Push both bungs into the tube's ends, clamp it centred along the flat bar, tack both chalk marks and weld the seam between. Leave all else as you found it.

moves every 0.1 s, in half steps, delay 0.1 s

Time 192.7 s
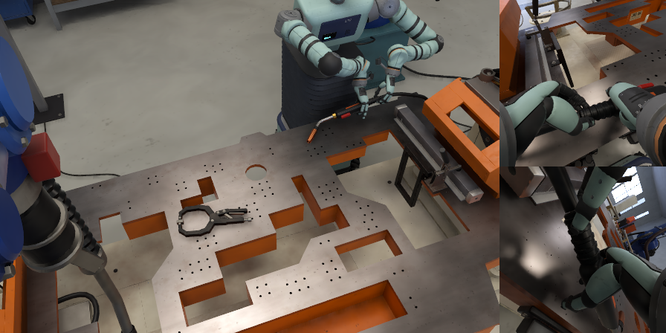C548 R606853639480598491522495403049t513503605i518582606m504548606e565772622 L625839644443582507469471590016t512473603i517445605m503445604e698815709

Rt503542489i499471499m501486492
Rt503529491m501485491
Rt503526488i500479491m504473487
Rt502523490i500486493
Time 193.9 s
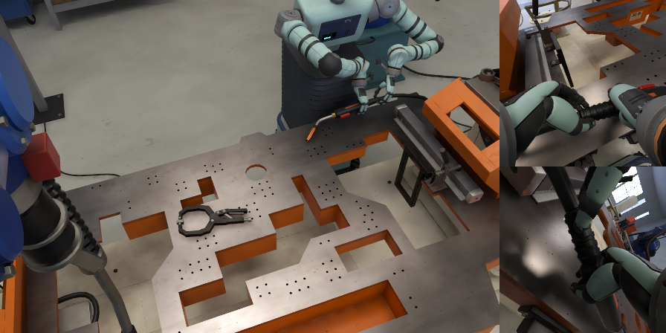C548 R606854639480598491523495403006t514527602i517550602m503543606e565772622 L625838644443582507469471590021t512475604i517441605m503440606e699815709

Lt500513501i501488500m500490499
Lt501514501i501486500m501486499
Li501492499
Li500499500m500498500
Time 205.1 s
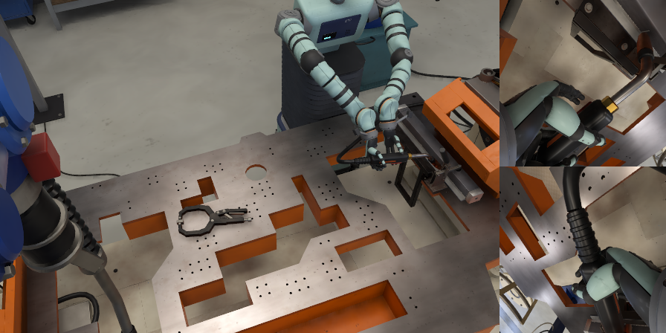C548 R609830534548509412484599501005t512527602i518551603m503539603e547763614 L626832547520526405509403476066t513500605i518422605m503422605e643789649

L500496502502500500500t500496500i500504500m500505501
Lt500496500i500504500
Lt499500500i500501500m500501500
L499496506t500491500i500506500m500504499
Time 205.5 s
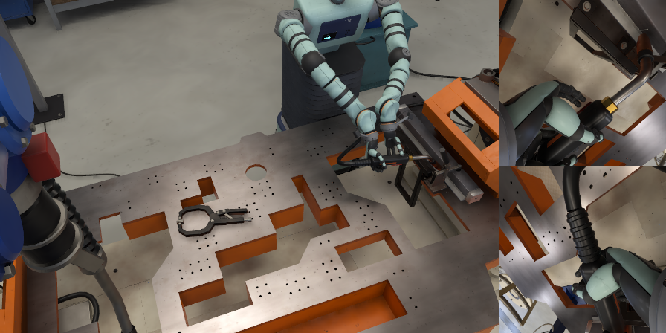C548 R609830533548509412484599501005t512527602i518551603m503539603e548764614 L626832546520527406509404475057t513496605i518426605m503427606e641789649

Lt500498500i500501500m500501500
Lt500493500i500505500m500503500
R493496505t496526489i500499499m503478484 L499496506t500501500i500498500m500498500
R493496507 L500498508500502498500
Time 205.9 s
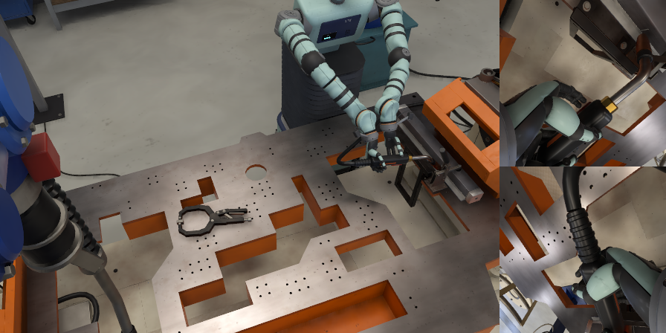C548 R609830533548509412484599501005t512527601i518550603m503539603e548764614 L626832546520527406509404475051t513493605i518430605m504429605e641789649

R492498510 L500500510m500498500
R490502512 L500502512t500501499
R491504514 L500504512
R491502514 L500502512500500498500
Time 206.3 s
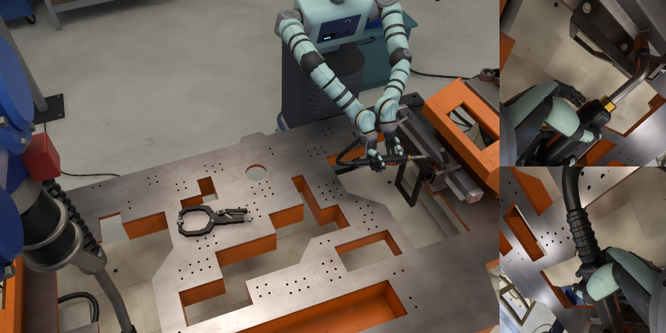C548 R608831535548509413484599501005t512527601i518550602m503539603e546764614 L626833547519527406508404475055t513494604i518427605m503427605e643790650

R492500512 L500500510
R493498507t497526489m503477483 L498498509t500496501i500502500m500503500
L498496509t500493501i500505500m500505500
R495496505 L500492508m500505500
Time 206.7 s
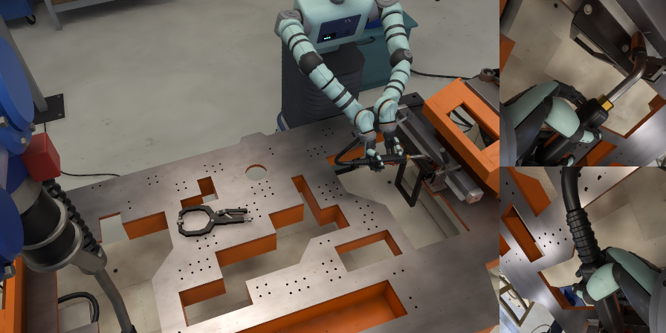C548 R608832536548509413484599501005t512527601i518550602m503539603e546764614 L626834548519526405507404475050t513492605i518429605m504429605e644791650

Lt500501500i500505500m500502500
Lt501486498i500509499m500504499
L499494504t502470493i499519497m500510498
Lt504458485i499526493m500514496
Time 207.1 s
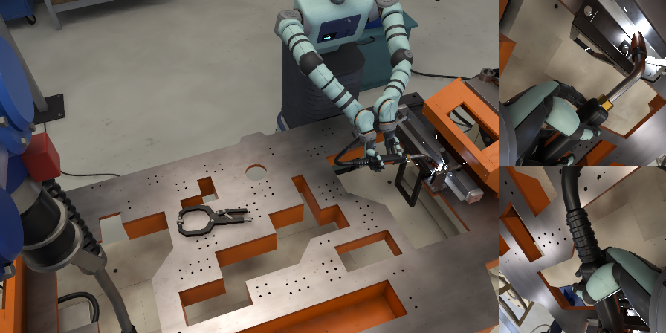C548 R608833536548509413484599501004t512527601i518550602m503539603e545764614 L626834548519526405507404475041t513487604i518433605m503433605e644791650

Lt504463487i499524494m500512497
R495492503500492500500 Li500526493m500515497
Lt503469490i500522495m500513497
Lt502475493i500518496m501510498
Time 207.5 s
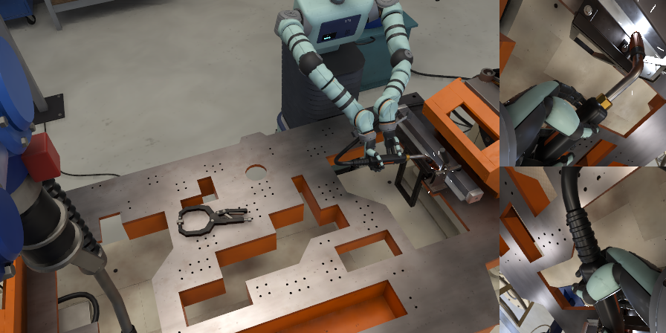C548 R608833536548509413484599502004t512527601i518550602m503539603e545764614 L626833548519526405507403475040t513486605i518434605m503433605e645791650

Lt501481496i499513498m501507499
L501494504t501488498i500508499m500505499
R498492498 L502492500t500491499i500506500m500504500
R499490494 L504492497t501493500i500504500m500503500
